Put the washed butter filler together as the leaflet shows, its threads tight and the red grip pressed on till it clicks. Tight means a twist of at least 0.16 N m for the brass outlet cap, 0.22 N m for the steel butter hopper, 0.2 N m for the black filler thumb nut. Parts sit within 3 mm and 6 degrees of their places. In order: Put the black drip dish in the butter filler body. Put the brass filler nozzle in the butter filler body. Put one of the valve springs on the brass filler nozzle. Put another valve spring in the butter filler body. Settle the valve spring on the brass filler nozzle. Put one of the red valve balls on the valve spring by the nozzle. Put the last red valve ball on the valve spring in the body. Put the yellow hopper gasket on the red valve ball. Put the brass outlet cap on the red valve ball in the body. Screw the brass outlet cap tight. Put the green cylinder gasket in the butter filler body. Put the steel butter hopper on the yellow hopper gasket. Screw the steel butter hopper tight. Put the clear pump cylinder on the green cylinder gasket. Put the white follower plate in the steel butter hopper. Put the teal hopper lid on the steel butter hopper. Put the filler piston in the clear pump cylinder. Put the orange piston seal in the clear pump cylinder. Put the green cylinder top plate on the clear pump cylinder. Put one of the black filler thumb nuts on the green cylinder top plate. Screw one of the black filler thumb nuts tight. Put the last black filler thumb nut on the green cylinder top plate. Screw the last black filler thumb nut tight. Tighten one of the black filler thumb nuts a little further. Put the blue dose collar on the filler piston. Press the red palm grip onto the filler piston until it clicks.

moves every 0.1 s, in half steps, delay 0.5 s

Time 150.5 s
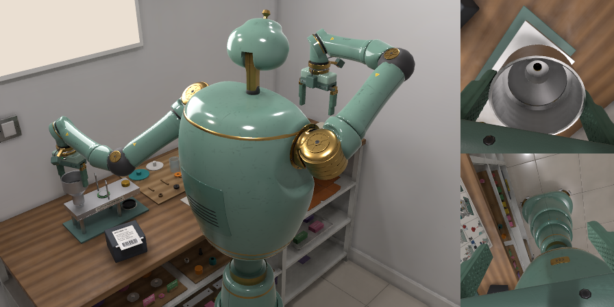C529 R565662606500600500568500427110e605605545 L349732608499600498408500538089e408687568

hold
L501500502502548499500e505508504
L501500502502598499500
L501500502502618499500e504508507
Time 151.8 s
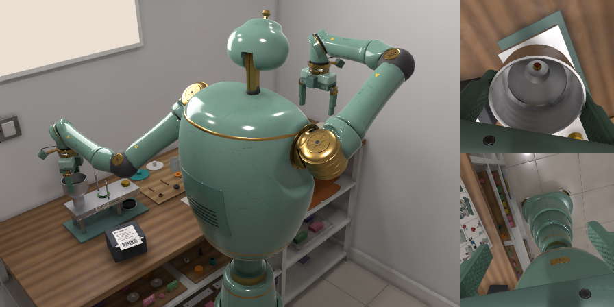C529 R565662606500600500568500427110e605606545 L349733608499600499504501600089e410690570

L502500499499618498500e501504506
L502500499499618498500
L502500499499618498500
L502500499499618498500e501504506
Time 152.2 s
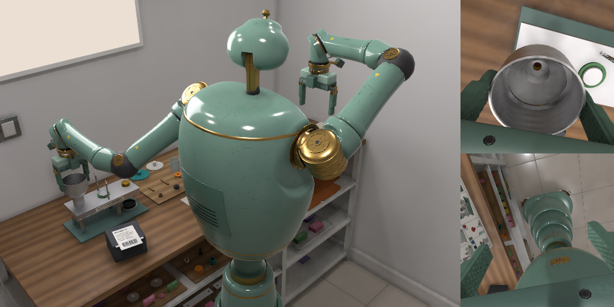C529 R565662606500600500568500427110e605606545 L349733608499600499585502552089e410691571

L502500499499618498500
L502500499499618498500
L502500499497618499500e500502504
L502500499497618499500
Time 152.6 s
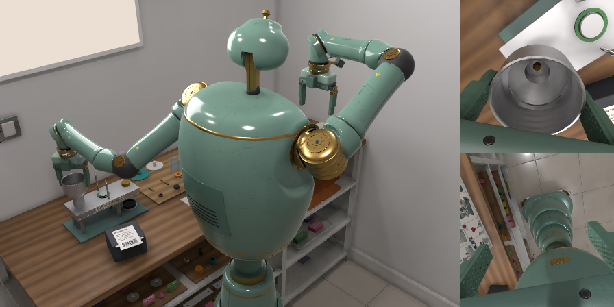C529 R565662606500600500568500427110e605605545 L349733608499600498595501468089e410691571

L502500499497618499500e500504504
L500500500497618499500
L500500500497618499500
L500498500498610501500e502502504
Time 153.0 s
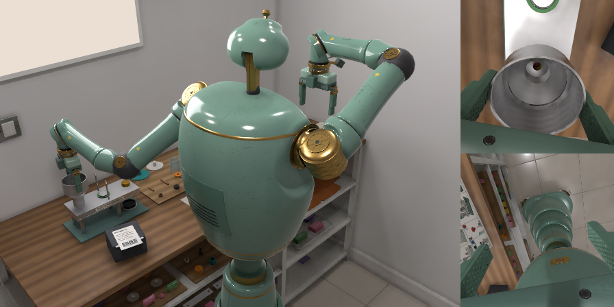C529 R566662606500600500568500427110e605605545 L349734608498600499546499411089e411692572

L500498500498570501500
L500498500498526501500
L500498500498504501500
hold
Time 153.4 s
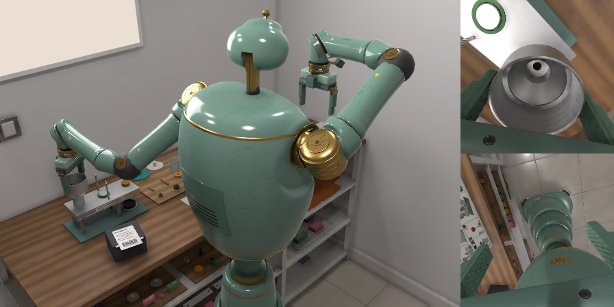C529 R565662606500600500568500427110e605606545 L349734608498600499462498407089e411693572

L500500500498500501510
L500500500498500501509
hold
hold
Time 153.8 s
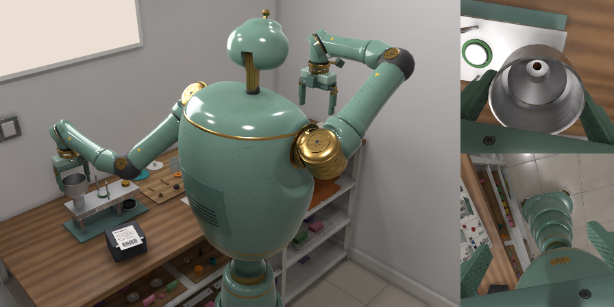C529 R565662606500600500568500427110e605605545 L349734608499600499421498439089e411693573

L499500498500492500500
L502498499500454500500
L502498499499412498500e498498501
L500498500500392500500
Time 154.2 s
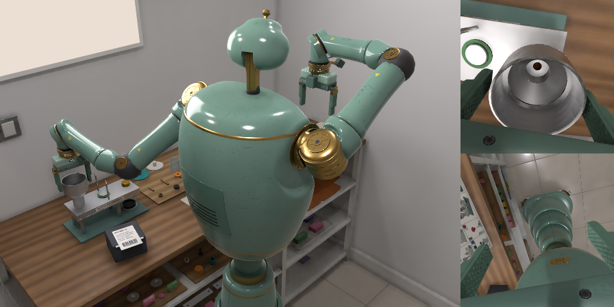C529 R566662606500600500568500427110e605605545 L349734608498600499420498439098e411693573

L500500500500386500500
L500498500500386500500e499498498
L499500498500388500500
L500500500500388500500e500500500
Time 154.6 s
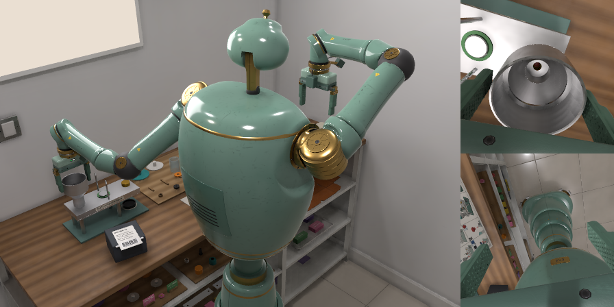C529 R566662606500600500568500427110e605605545 L349734608498600498436498423098e411693573

L502500499500386500500
L500498500500386500500e499498498
L499498498500386500500
L500500500500388500500e500498500
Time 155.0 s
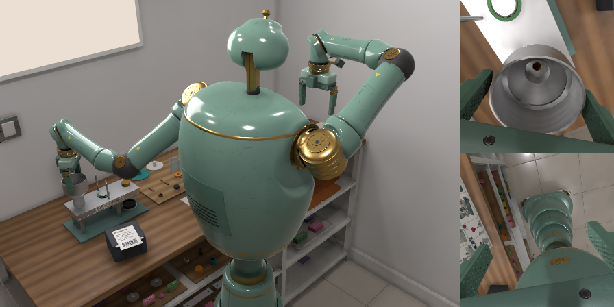C529 R566662606500600500568500427110e605606545 L349734608499600499524499403098e411692572

L500500500500388500500
L500500500500386500500e499498498
L502500499500386500500
L502498499500388500500e499498498
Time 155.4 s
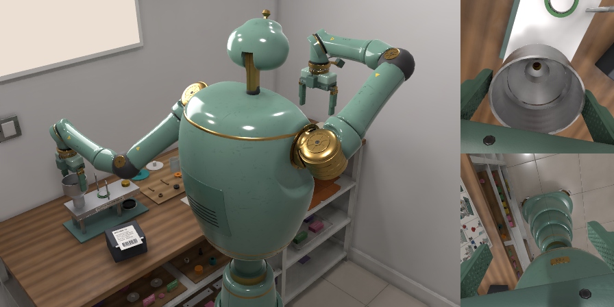C529 R566662606500600500568500427110e605606545 L349734608499600499588500453098e410692572

L499498498500388500500
L500500500500388500500e497498499
L500500500500386500500
L501498502500386500500e499498498
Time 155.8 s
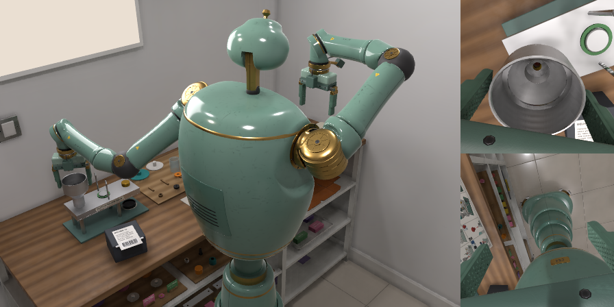C529 R566662606500600500568500427110e605606545 L349734608499600499594502534098e410691571

L500498500500388500500
L500500500500388500500e499496498
L501500497500386500500
L500498500501386502500e500498496
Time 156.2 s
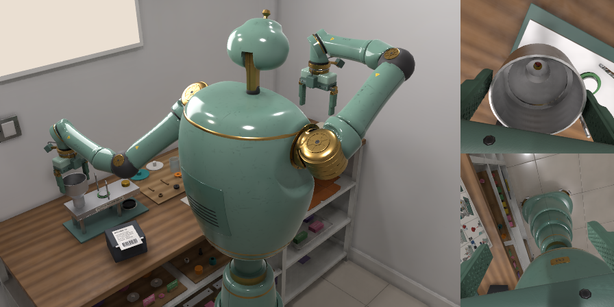C529 R566662606500600500568500427110e605606545 L349734608499600498538502592098e410690570

L500498500501394502500
L500500500500434500500
L499500498500476500500
hold
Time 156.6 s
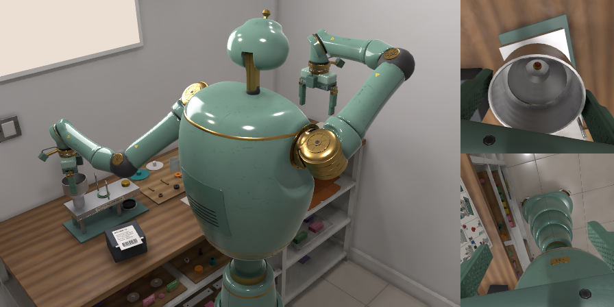C529 R565662606500600500568500427110e605605545 L349734608499600498457501590098e409689570

hold
L502498499500500500485
hold
hold
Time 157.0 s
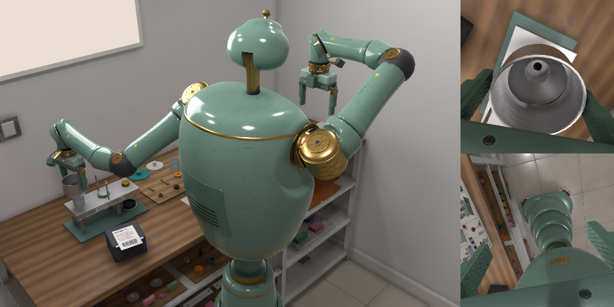C529 R566662606500600500568500427110e605606545 L349734608499600498419500558098e409689569

hold
L502500499500508500500
L502500499500548500500e501506506
L502500499500588500500
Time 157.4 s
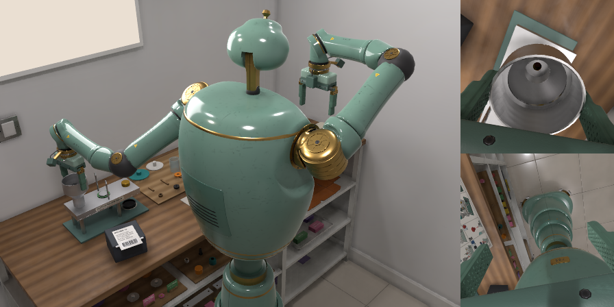C529 R565662606500600500568500427110e605606545 L349734608499600498419500558088e409688569

L502500499500610500500e501506506
L502500499499614498500
L502500499499614498500e501506506
L502500499499614498500
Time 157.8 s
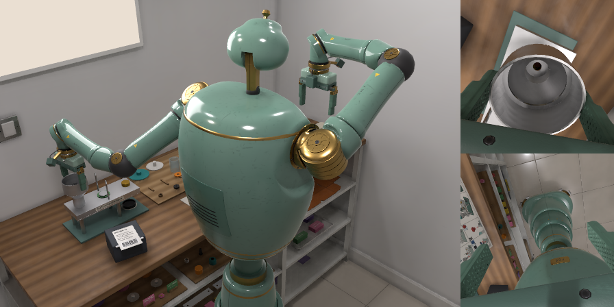C529 R565662606500600500568500427110e605606545 L349734608499600498422500563088e409688569

L502500499499614498500e501504506
L502500499499614498500
L502500499500614500500e500504504
L500500500500614500500
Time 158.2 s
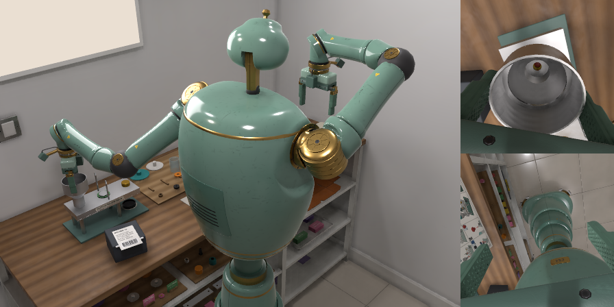C529 R565662606500600500568500427110e605605545 L349734608499600499500501600088e410690570

L500500500500612500500e501506506
L500500500500612500500
L502500499500614500500e502504504
L502500499500614500500
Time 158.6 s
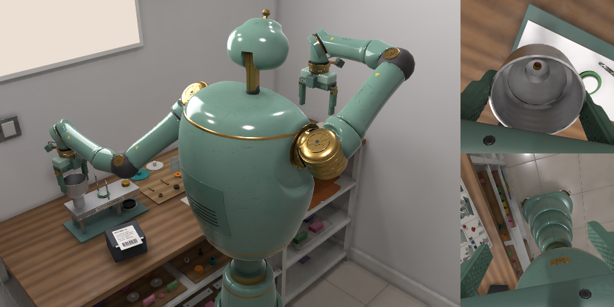C529 R565662606500600500568500427110e605605545 L349734608499600499575502566088e410691571

L502500499500612500500e500504504
L502500499500612500500
L502500499500614500500e500504504
L502500499500614500500
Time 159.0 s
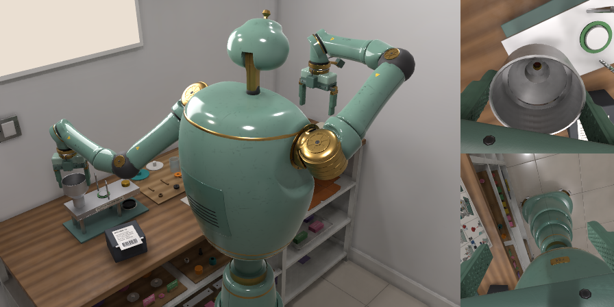C529 R565662606500600500568500427110e605605545 L349734608499600499599501489088e411692571

L502498499500614500500e500504504
L502498499500614500500
L502498499500612500500
L502498499500606500500e500502504
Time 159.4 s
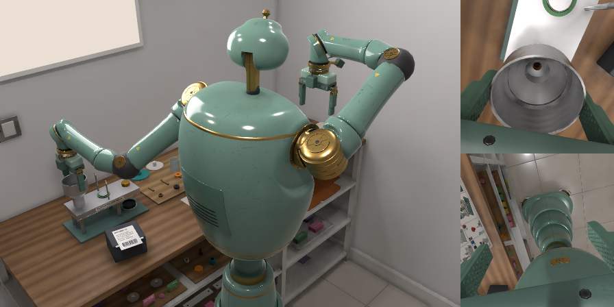C529 R565662606500600500568500427110e605605545 L349734608499600499558500419088e411692572

L502498499500568500500
hold
hold
hold
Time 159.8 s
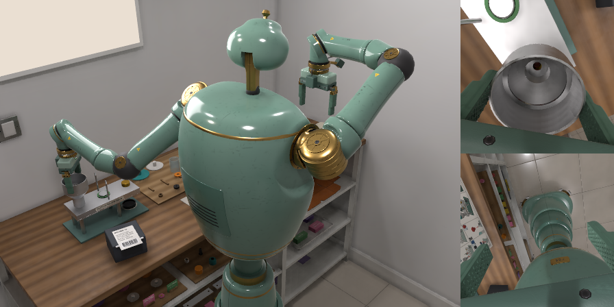C529 R565662606500600500568500427110e605606545 L349734608499600499479499402088e411692572

L502498499500500500510
hold
hold
hold
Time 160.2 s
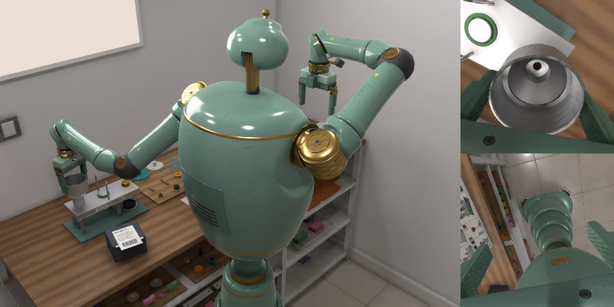C529 R565662606500600500568500427110e605605545 L349734608499600499451498413088e411693573

L498500501500474500500
L500500500500430500500
L500500500500398500500e499498498
L500498500500388500500
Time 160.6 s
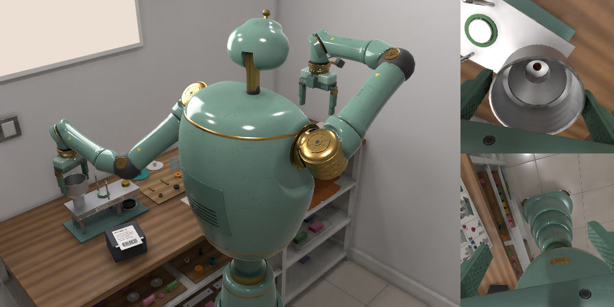C529 R566662606500600500568500427110e605605545 L349734608499600499450498413098e411693573

L500498500500386500500e500500500
L501500497498386501500
L500500500500388500500e500500500
L500500500500388500500
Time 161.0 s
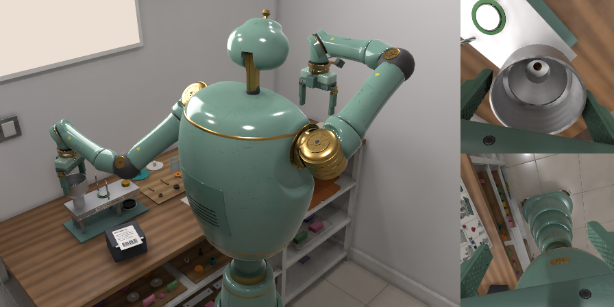C529 R565662606500600500568500427110e605605545 L349734608499600499482499402098e411692572

L500500500500386500500e500498500
L499500498500386500500
L500498500500386500500e499498498
L502498499500386500500
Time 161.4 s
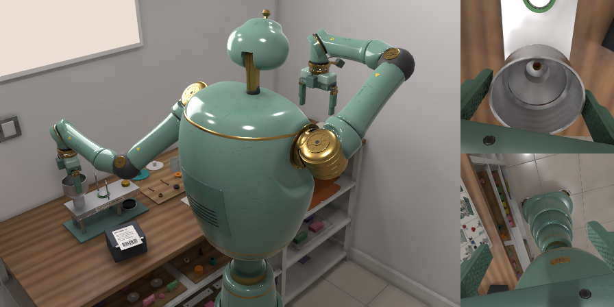C529 R566662606500600500568500427110e605605545 L349734608499600498568500427098e411692572

L502498499500388500500e499498498
L499500498500388500500
L500500500500386500500e500498500
L500500500500386500500
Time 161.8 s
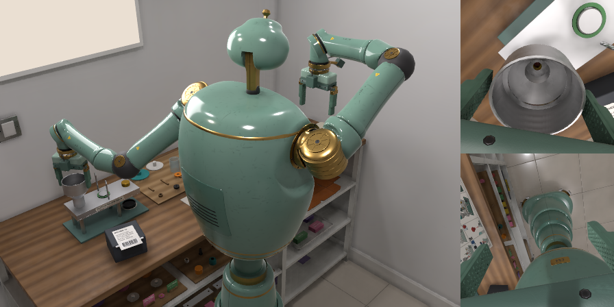C529 R566662606500600500568500427110e605605545 L349734608499600498600501502098e410691571

L500498500500388500500e499498498
L500498500500386500500
L500500500501386502500e500498496
L500500500501386502500
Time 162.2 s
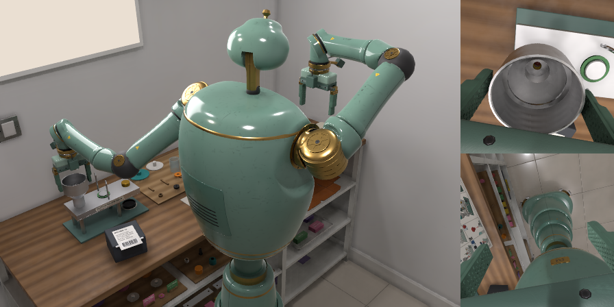C529 R565662606500600500568500427110e605605545 L349734608499600498565502576098e410691571

L502500499500388500500e499498498
L502498499500388500500
L500498500500412500500
L500498500500456500500
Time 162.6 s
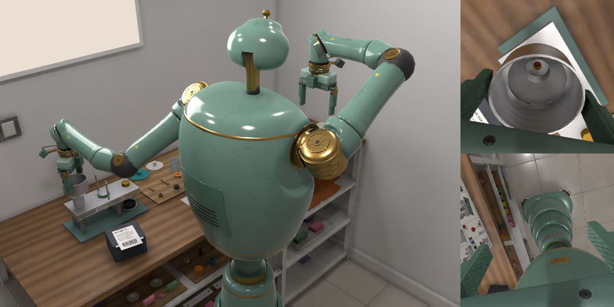C529 R566662606500600500568500427110e605605545 L349734608499600498487502599098e410690570

L500500500
Le505508504
hold
hold
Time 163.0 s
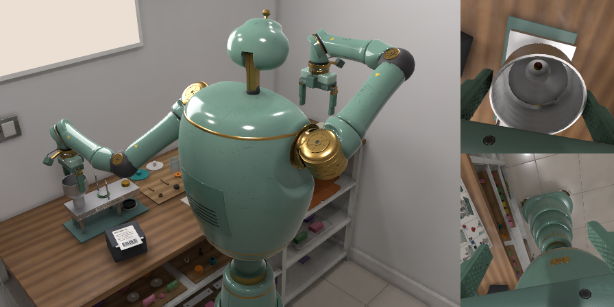C529 R566662606500600500568500427110e605605545 L349734608499600498426501567098e410689569

hold
L500498500500500500485
hold
hold
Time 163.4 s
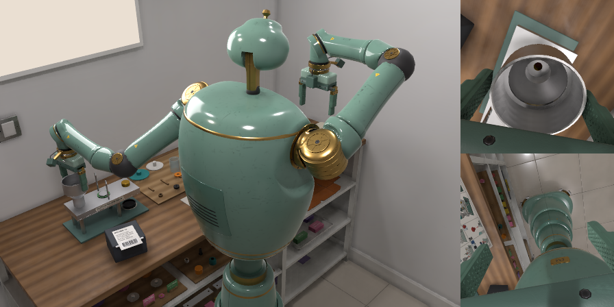C529 R566662606500600500568500427110e605605545 L349734608499600498419501559098e409689569

hold
L500500500500524500500
L500500500500570500500
L500500500500602500500e504506503
L500500500500612500500
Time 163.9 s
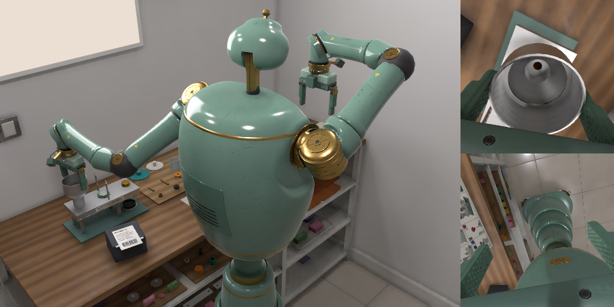C529 R565662606500600500568500427110e605605545 L349734608499600498419500559089e410689570

L500500500500612500500
L500500500500614500500e503506505
L500500500499614498500
L500500500499614498500e501506506
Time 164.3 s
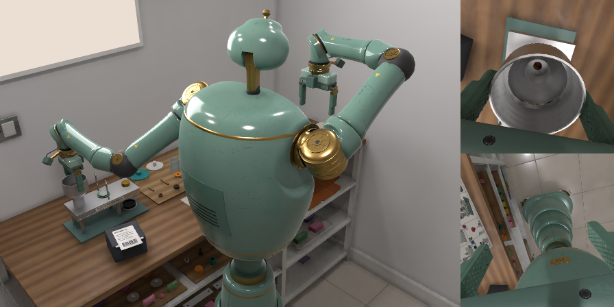C529 R566662606500600500568500427110e605605545 L349734608499600498451501587089e410690570

L500500500500612500500
L500500500500612500500
L500500500500614500500e501504506
L500500500499614498500
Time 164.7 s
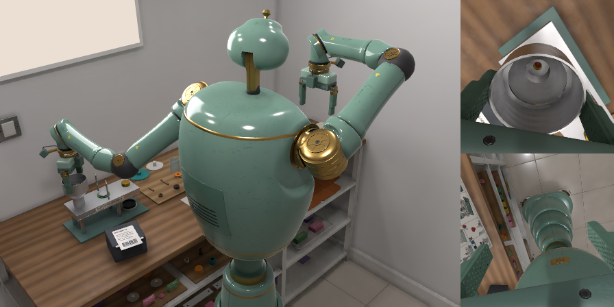C529 R566662606500600500568500427110e605605545 L349734608499600498532502595089e410691570

L501500502499614498500
L501500502499614498500e501504506
L501500502501614497500
L503500501499612498500
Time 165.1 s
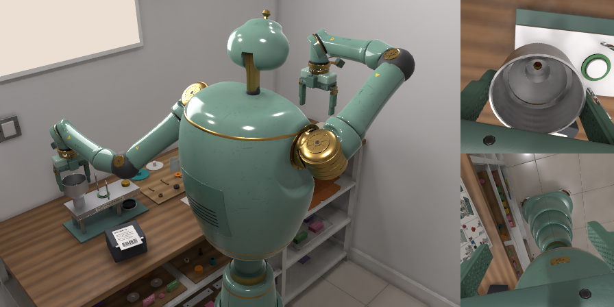C529 R565662606500600500568500427110e605605545 L349734608498600499592502539089e411691571

L503500501499612498500e500502504
L503500501499614498500
L503500501499614498500
L503500501499614498500e500502504
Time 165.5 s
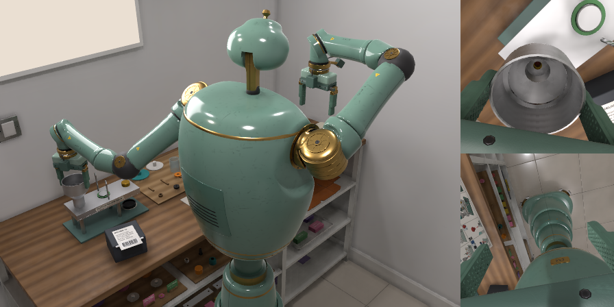C529 R565662606500600500568500427110e605605545 L349734608498600498591501458089e411692572

L502500499499612498500
L502500499499612498500
L502500499497588499500e500502504
L502500499497544499500
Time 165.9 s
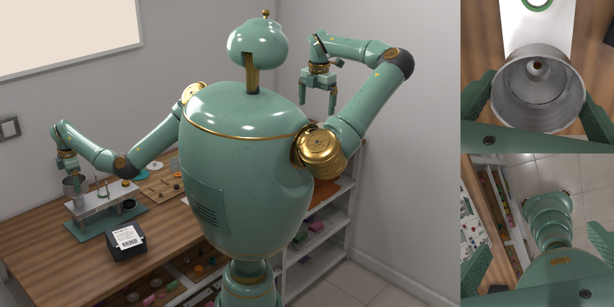C529 R565662606500600500568500427110e605605545 L349734608498600499529499404089e411692572

L502500499498512501500
hold
hold
L502500499498500501510
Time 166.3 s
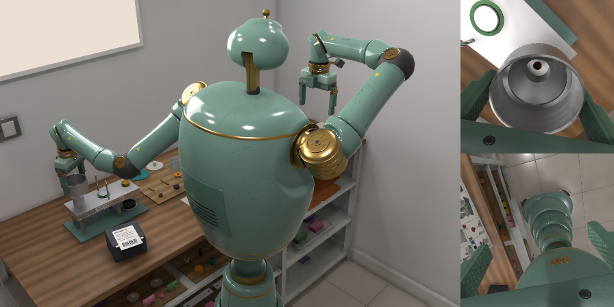C529 R565662606500600500568500427110e605605545 L349734608499600499455499411089e411693573

L502500499498500501509
hold
hold
L500498500500474500500
L500498500500430500500
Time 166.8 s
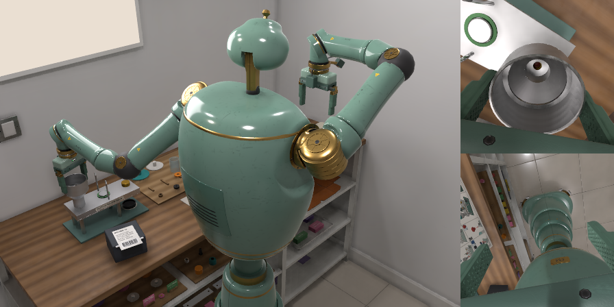C529 R565662606500600500568500427110e605605545 L349734608499600499450499413089e411693573

L499500498500398500500e499498498
L501500497500388500500
L500498500500388500500e500500500
L500498500500386500500
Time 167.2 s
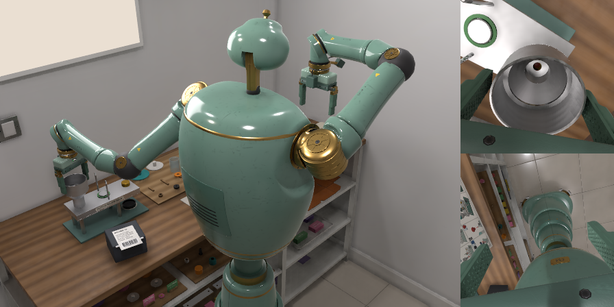C529 R566662606500600500568500427110e605605545 L349734608499600498450498413098e411693573

L500500500500386500500e500500500
L500500500500386500500
L500500500500386500500e500500500
L500500500500386500500
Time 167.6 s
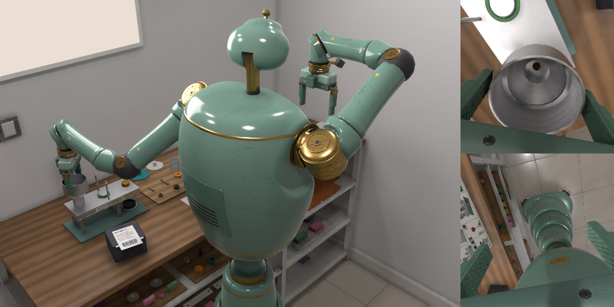C529 R566662606500600500568500427110e605606545 L349734608499600498522498402098e411692572

L500500500500386500500e500500500
L502498499498388501500
L502498499500388500500e499498498
L499498498500386500500
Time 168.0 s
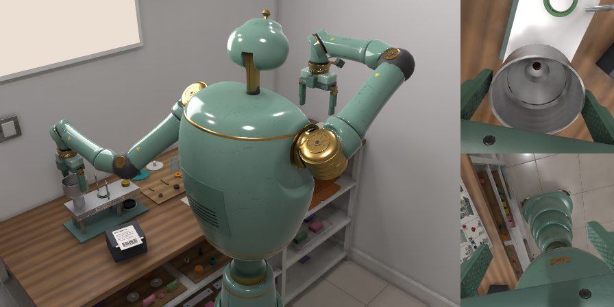C529 R566662606500600500568500427110e605606545 L349734608499600499587500451098e411692572

L499500498500386500500e500498500
L500500500500386500500
L501500502500386500500e499498498
L500500500500386500500
